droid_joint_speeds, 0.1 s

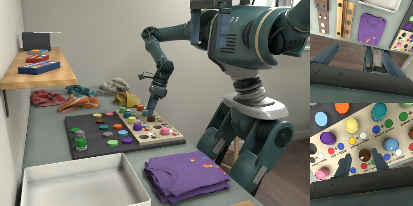R joints 78 60 -118 138 -143 74 -77, 313 -225 807, 30 -6 -95, -21 -98 0, 52. L joints -14 128 34 109 130 -91 36, 367 303 1161, 0 0 -100, 0 -100 0, 110. Torso joints 386. Base. Camera 739 903 1213, -35 -89 -30, -93 36 2

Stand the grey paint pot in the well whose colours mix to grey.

[0.58, -0.23, 0.25, -0.29, 0.88, 0.03, -0.32, 0.53, 0.01, 0.02, 0.02, -0.04, 0.03, -0.03, -0.02, 0.00, -0.016, 0.000, 0.000, 0.00]
